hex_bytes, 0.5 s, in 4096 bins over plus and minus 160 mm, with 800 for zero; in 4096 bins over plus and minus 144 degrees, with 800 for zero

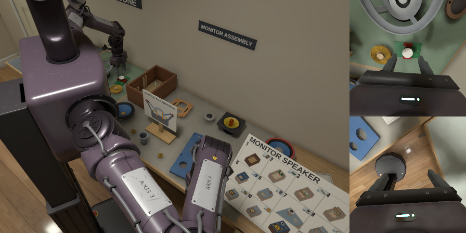R 91 786 374, 0 100 0, 45 0 -89, 110. L -314 908 1271, 0 100 0, 45 0 89, 58. Base. Camera 979, 1 71 70, 100 -2 0

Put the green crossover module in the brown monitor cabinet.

8057FE80180080080000080C7EF8938007FF7FA784800800800
